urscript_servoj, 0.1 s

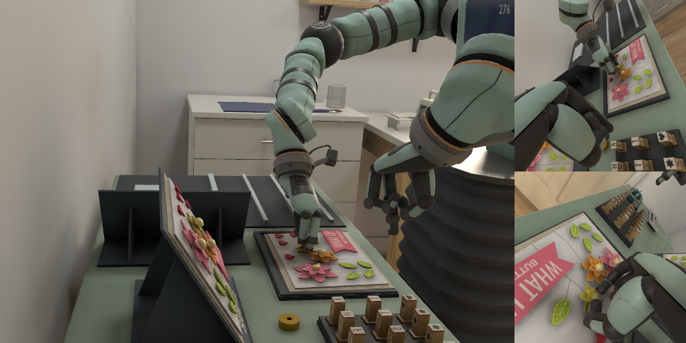R joints 82 11 -95 65 116 -36 -25, 442 142 816, 0 0 -100, 0 100 0, 3, tips 14 28 90, 15 50 91, 5 37 58. L joints 19 92 -30 110 130 -54 -38, 398 359 935, 0 0 -100, -48 88 0, 0, tips 18 -37 68, 15 -40 104, 5 -37 62. Torso joints 275. Base. Camera 658 920 1152, -17 -95 -26, -99 16 5
servoj([1.4250, 0.1987, -1.6582, 1.1277, 2.0184, -0.6229, -0.4302]) # right
rq_move(245) # right
set_thumb([0.014, 0.028, 0.090]) # right
set_index([0.015, 0.050, 0.091]) # right
set_middle([0.005, 0.037, 0.058]) # right
servoj([0.3398, 1.6016, -0.5216, 1.9113, 2.2727, -0.9433, -0.6601]) # left
rq_move(255) # left
set_thumb([0.018, -0.037, 0.068]) # left
set_index([0.015, -0.040, 0.104]) # left
set_middle([0.005, -0.037, 0.062]) # left
set_torso([0.275])
set_base([0.000, 0.000, 0.0000])

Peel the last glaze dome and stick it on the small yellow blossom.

servoj([1.4238, 0.1973, -1.6584, 1.1256, 2.0181, -0.6227, -0.4316]) # right
rq_move(228) # right
set_thumb([0.013, 0.024, 0.090]) # right
set_index([0.014, 0.055, 0.092]) # right
set_index([0.015, -0.039, 0.105]) # left
set_middle([0.005, -0.036, 0.063]) # left
